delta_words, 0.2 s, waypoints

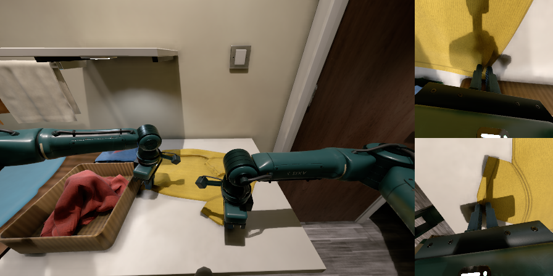R 64 411 216, -1 100 0, 8 0 100, 11. L -212 410 346, -21 98 3, -12 0 -99, 10. Base. Head -1 31. Camera 426, 0 52 85, 100 0 0

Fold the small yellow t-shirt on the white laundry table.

R right 1 down 2 away 2 tipaway 0 close 3 L down 2 away 2 tipaway 0 close 3 B500500500
